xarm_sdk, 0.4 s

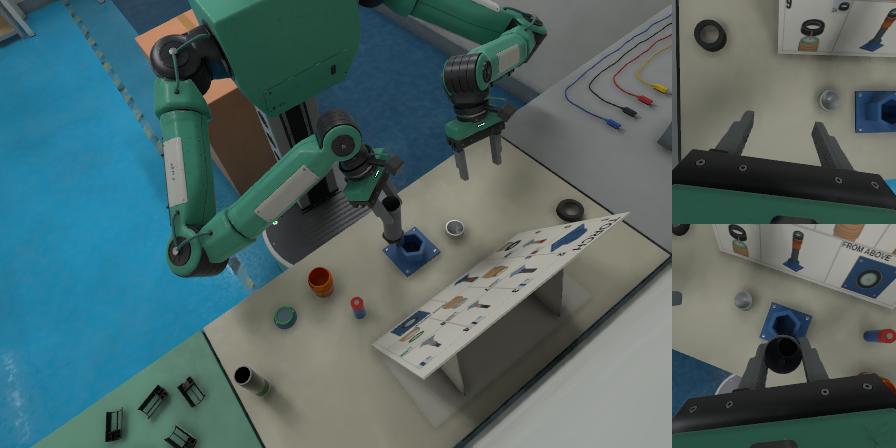R 540 -37 159, 35 24 -90, 55 -83 -1, 38. L 543 199 120, 42 -5 -91, -11 -99 0, 73. Base. Camera 946 -290 868, -52 17 -84, 51 85 -15
right.set_servo_cartesian([540.4, -36.7, 159.2, -179.6, -25.3, 33.4])
right.set_gripper_position(292)
left.set_servo_cartesian([542.6, 198.6, 120.3, 179.9, -24.8, -6.2])
left.set_gripper_position(564)
base.move(0.0, 0.0, 0.0)

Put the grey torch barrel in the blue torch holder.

right.set_servo_cartesian([563.6, -19.7, 154.8, -179.6, -25.3, 33.4])
right.set_gripper_position(223)
left.set_servo_cartesian([542.7, 198.7, 120.3, 179.9, -24.8, -6.2])
